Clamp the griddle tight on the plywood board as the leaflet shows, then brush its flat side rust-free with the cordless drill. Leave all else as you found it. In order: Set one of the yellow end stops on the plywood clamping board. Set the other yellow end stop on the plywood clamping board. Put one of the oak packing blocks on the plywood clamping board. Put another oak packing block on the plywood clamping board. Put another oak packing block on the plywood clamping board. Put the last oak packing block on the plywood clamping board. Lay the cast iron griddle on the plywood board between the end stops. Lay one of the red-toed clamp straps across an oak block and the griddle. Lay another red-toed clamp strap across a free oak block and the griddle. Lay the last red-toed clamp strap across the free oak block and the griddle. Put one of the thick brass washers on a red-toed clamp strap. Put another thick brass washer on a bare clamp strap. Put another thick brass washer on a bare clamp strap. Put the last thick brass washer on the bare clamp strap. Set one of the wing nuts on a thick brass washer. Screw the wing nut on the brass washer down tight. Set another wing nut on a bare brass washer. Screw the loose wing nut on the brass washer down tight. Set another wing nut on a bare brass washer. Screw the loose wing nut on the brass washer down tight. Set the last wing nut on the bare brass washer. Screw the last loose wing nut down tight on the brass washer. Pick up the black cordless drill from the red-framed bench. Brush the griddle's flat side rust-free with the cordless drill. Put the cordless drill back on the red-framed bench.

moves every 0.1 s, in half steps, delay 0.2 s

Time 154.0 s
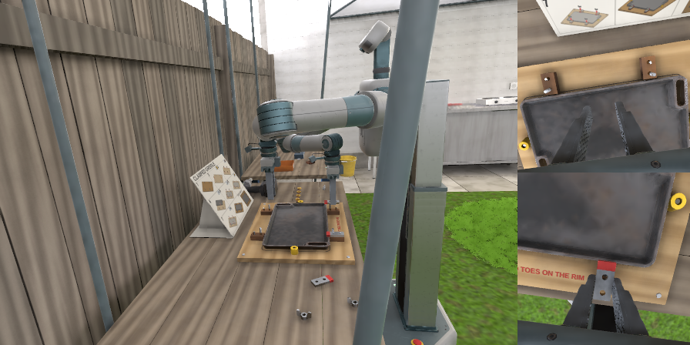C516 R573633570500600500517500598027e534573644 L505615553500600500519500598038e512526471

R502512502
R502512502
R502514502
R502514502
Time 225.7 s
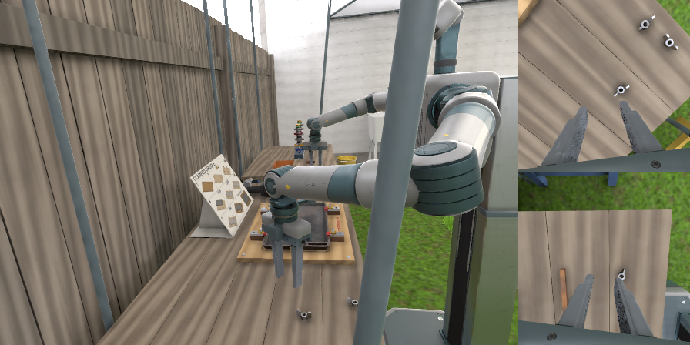C516 R577626668500600500594500467034e658536672 L514626422500600500565500424053e573543363

R498502502 B490505500
R499504504
hold
hold
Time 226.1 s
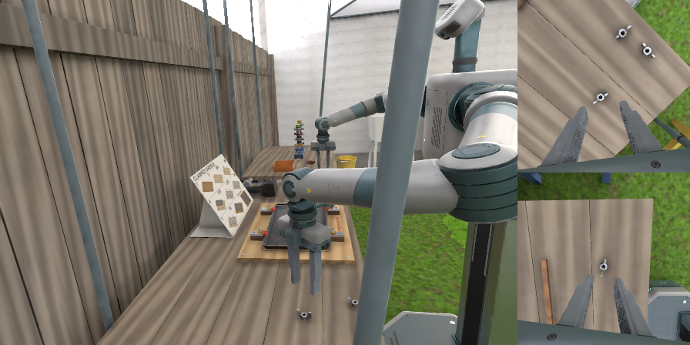C516 R581626664500600500594500467034e663537668 L520626417500600500565500424053e578543358

hold
hold
hold
hold
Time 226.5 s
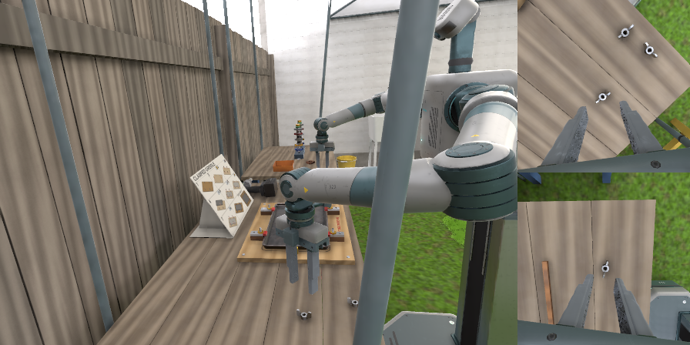C516 R582626665500600500594500466034e664536668 L519626418500600500565500424053e578543358

hold
hold
hold
hold
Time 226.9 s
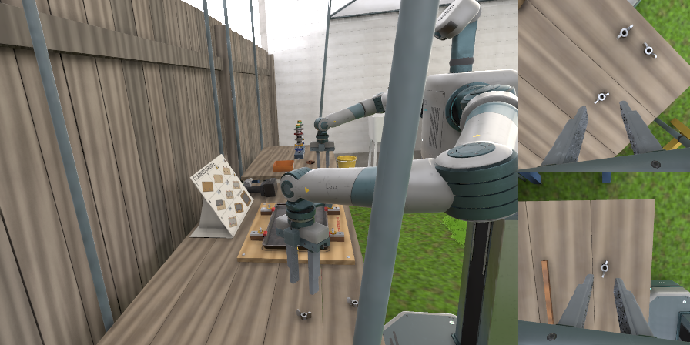C516 R581626665500600500594500466034e664536668 L519626418500600500565500424053e578543358

L502500500500532500500
L500502502500566500500
L498502502500592500500
L498502502500602500500
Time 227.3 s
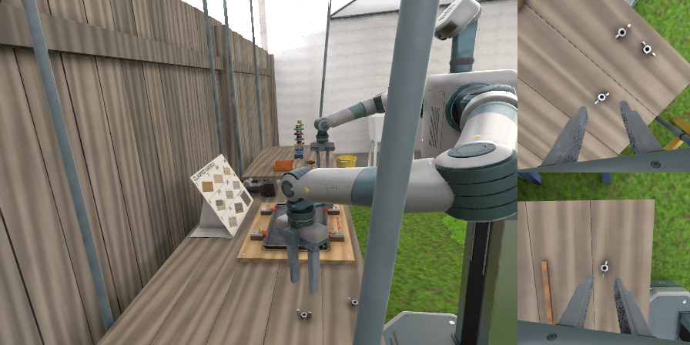C516 R582626665500600500594500466034e664536668 L519626418500600500559500419053e578543358

L500506502500606502500
L500516502500606502500e493500505
L500536502500596502500
L498552502500584500500
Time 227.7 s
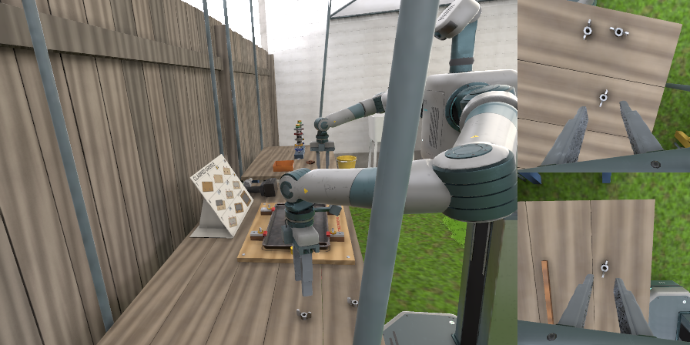C516 R581626665500600500594500466034e664536668 L519627418500600500508500400053e578543359

L500562500500558500500
L500562500500536500500
L502544498
L502524500
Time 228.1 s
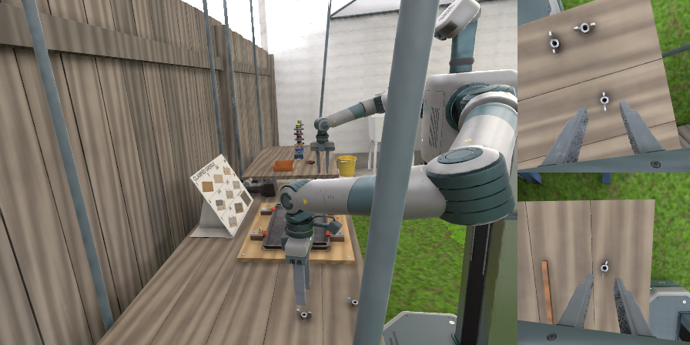C516 R581626665500600500594500466034e664536668 L519635419500600500466500406053e577545360

hold
hold
hold
hold
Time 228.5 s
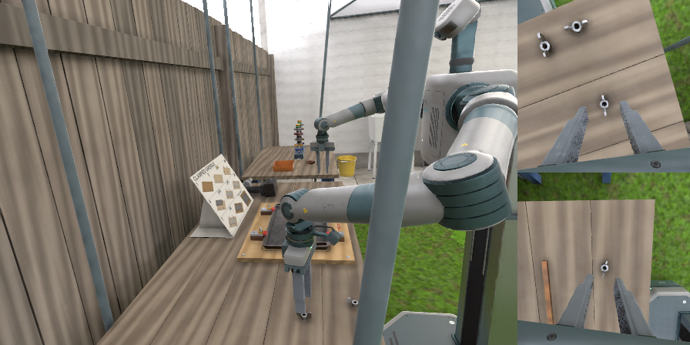C516 R581626665500600500594500466034e664536668 L519640419500600500461500408053e576547361

L502512498500500500482
L502526498
L502538498
L500542498
L502542498500498500500
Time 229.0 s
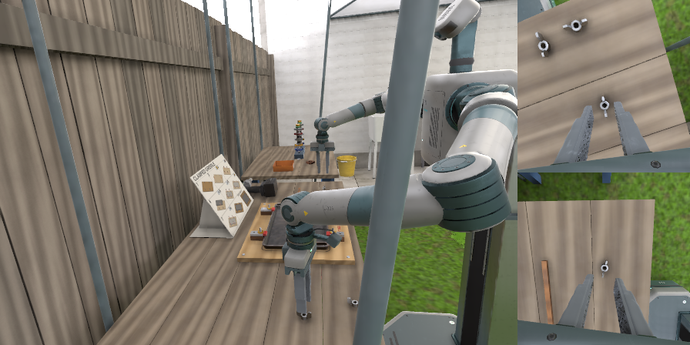C516 R581626665500600500594500466034e664536668 L519642419500600500461500408035e576548361

L502538500
L502528500
hold
L500506500500500502500
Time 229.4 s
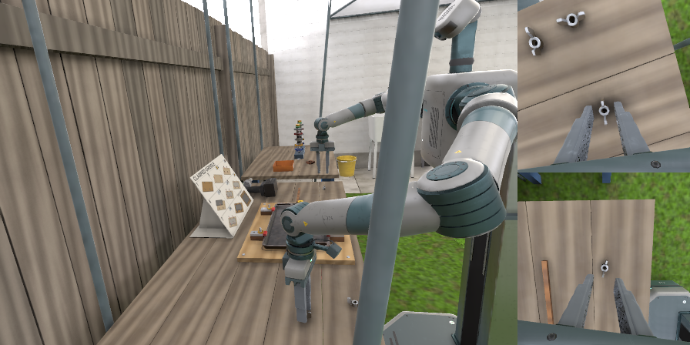C516 R581626665500600500594500466034e664536668 L519649419501600500462500408035e575551363

L500500500500500502475
hold
hold
hold
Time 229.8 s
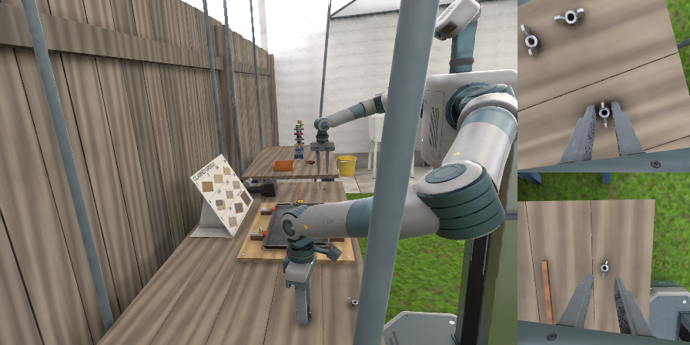C516 R581626665500600500594500467034e664536668 L519650419500600500462500407016e575552363

hold
L502498498500500500493
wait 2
L502498500
L502494500
L502472500
L502444500
L500412502e502462489
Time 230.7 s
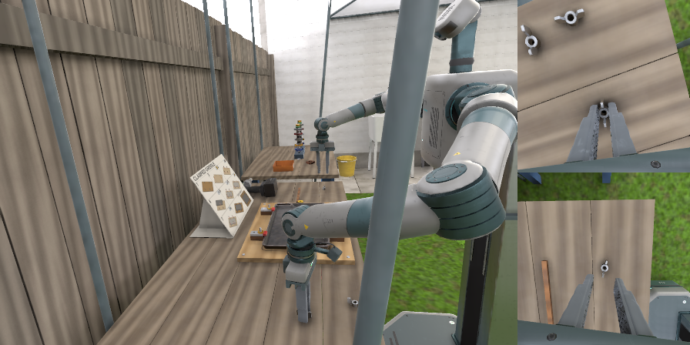C516 R581626665500600500594500466034e664536668 L519650419500600500462500407016e575552363

L500394512e497456492
L491394540500502500500
L482408577
L472436615500504498500
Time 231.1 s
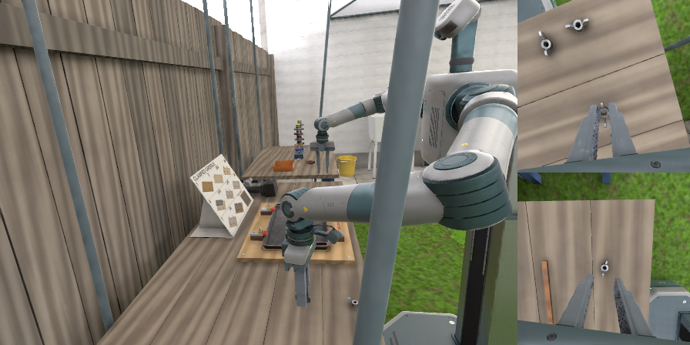C516 R582626665500600500594500466034e664536668 L518635420499600500462500407016e576545361

L465464641500506498500
L462484656500506500500e402514610
L461492662500506500500e402514622
L461496664500506502500e408512629
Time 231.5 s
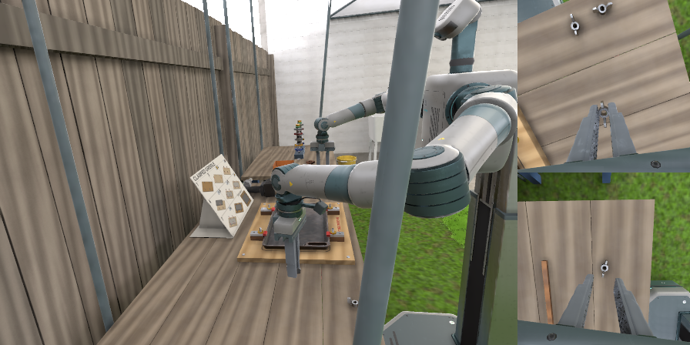C516 R581626665500600500594500466034e664536668 L513627440501600500460500409016e563546373

L461498666500506502500
L459498666502506502500
L459496666502508502500
L459496664
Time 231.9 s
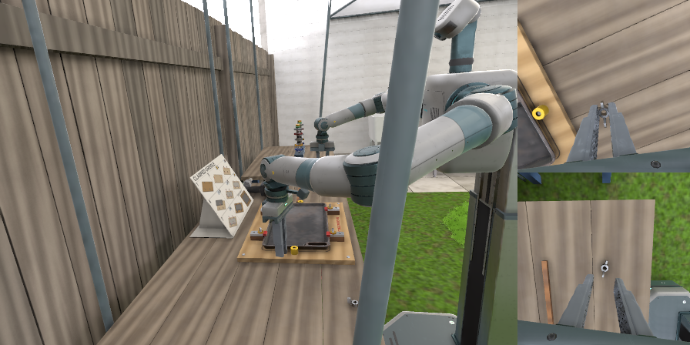C516 R581626665500600500594500466034e664536668 L506627467500600500457500410016e549548394

L459496664500506502500e446504660
L459498664500506502500
L459498664500506502500
L461498664500506502500
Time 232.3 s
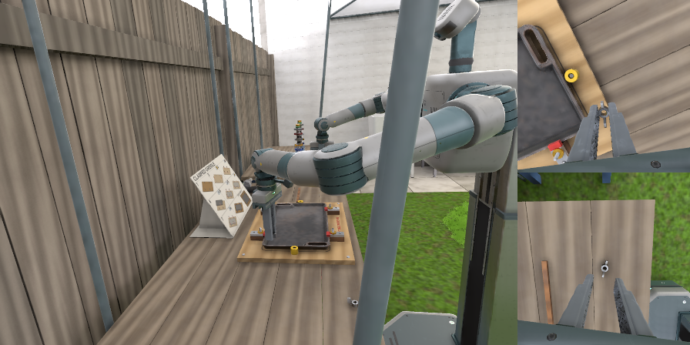C516 R581626665500600500594500466034e664536668 L500627490501600500454500411016e542549412

L461500656500506502500
L470516623500506502500
L481530585
L490530545
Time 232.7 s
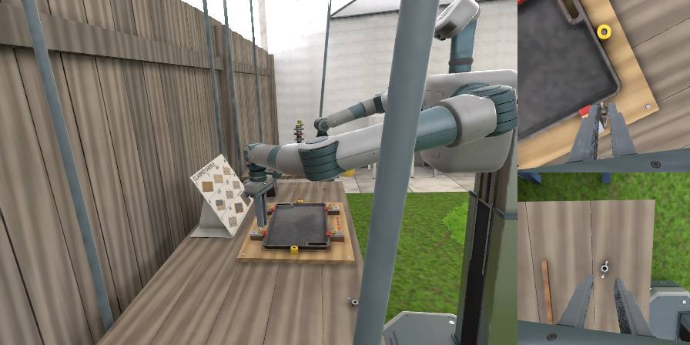C516 R581626665500600500594500466034e664536668 L493627518501600499451500413016e537550446

hold
L498508502502500502500
L502502498
hold
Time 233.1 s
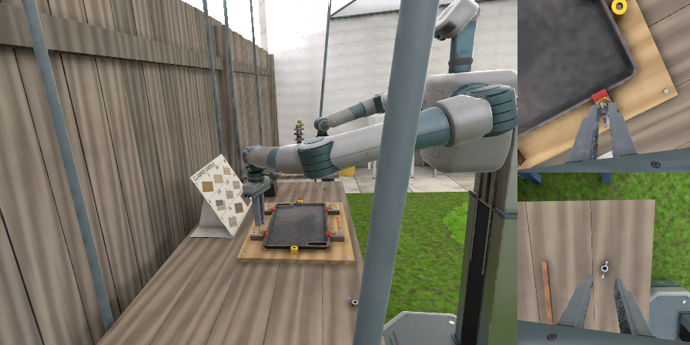C516 R581626665500600500594500467034e664536668 L492631524500600500450500414016e538552453

hold
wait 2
L501496496
hold
L501496496
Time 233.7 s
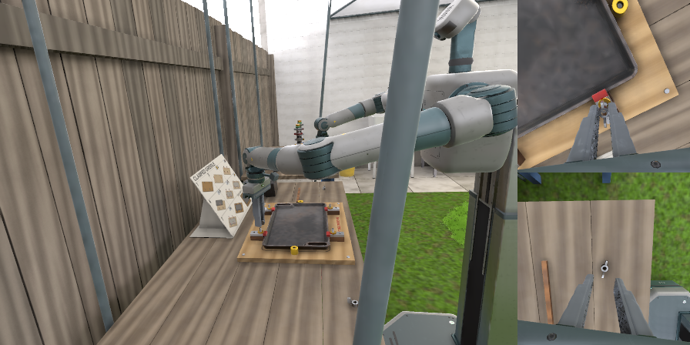C516 R581626665500600500594500466034e664536668 L492632524500600500450500413016e538552452

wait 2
L503500495
L503504495
L503508495
L503512495
